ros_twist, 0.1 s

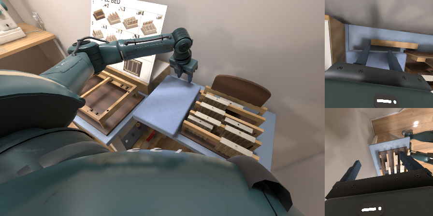R 548 -258 350, 0 0 -100, -100 0 0, 110. L 577 208 75, 33 -5 -94, -13 -99 0, 50. Base. Head 31 52. Camera 93 39 468, 53 32 -78, 52 -85 0

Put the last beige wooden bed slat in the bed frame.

right_twist: {linear: {x: 0.000, y: 0.000, z: 0.000}, angular: {x: 0.00, y: 0.00, z: 0.00}}
right_gripper: {position: 0.110}
left_twist: {linear: {x: -0.002, y: -0.008, z: 0.016}, angular: {x: 0.00, y: 0.00, z: 0.00}}
left_gripper: {position: 0.050}
cmd_vel: {linear: {x: 0.000, y: 0.000}, angular: {z: 0.00}}
head: {pan: 0.00, tilt: 0.00}
